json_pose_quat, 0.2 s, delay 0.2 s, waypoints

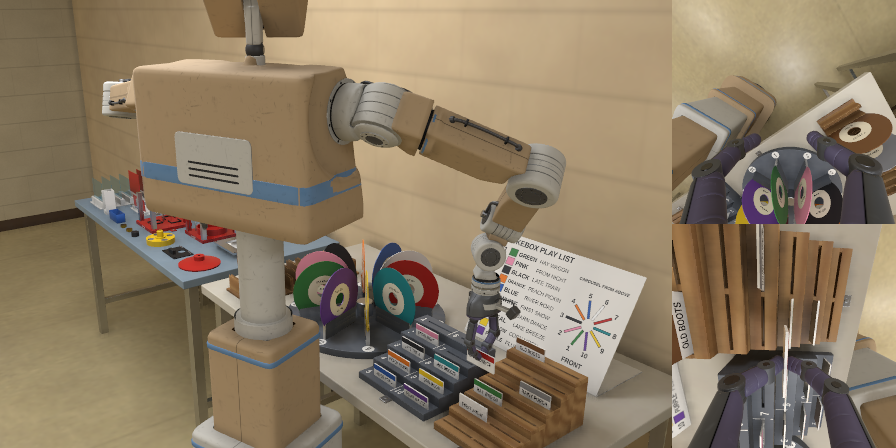R 254 -401 149, -1 0 -100, -94 34 1, 0, tips 0 -6 146, 0 8 146. L 267 416 310, -5 -3 -100, 82 58 -6, 52, tips 0 34 146, 0 -34 146. Base. Camera -1020 -877 880, 79 53 -31, 55 -83 -1
{"right": {"position": [0.254, -0.401, 0.149], "rotation": [0.002, 0.573, -0.820, -0.004], "gripper": 0.000, "thumb": [0.000, -0.006, 0.146], "index": [0.000, 0.008, 0.146]}, "left": {"position": [0.267, 0.416, 0.310], "rotation": [0.014, -0.460, -0.888, 0.025], "gripper": 0.052, "thumb": [0.000, 0.034, 0.146], "index": [0.000, -0.034, 0.146]}, "base": [0.000, 0.000, 0.000]}

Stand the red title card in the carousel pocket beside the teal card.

{"right": {"position": [0.298, -0.348, 0.136], "rotation": [-0.011, 0.573, -0.819, 0.017], "thumb": [0.000, 0.002, 0.142], "index": [0.000, -0.003, 0.141]}, "left": {"rotation": [0.012, -0.459, -0.888, 0.026], "thumb": [0.000, 0.034, 0.145]}, "base": [0.000, 0.000, 0.001]}
